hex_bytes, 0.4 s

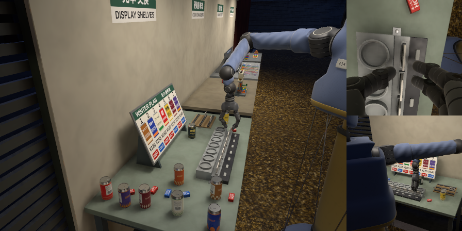R 373 689 1486, 8 100 -1, 94 -7 -32, 29, tips 0 -27 177, 15 25 178, -15 25 178. Base. Camera 797, -1 38 92, 100 1 0

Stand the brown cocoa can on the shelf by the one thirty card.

2A08136FD83F83751194B80079380180085E80080086B8017FF7FF7FC
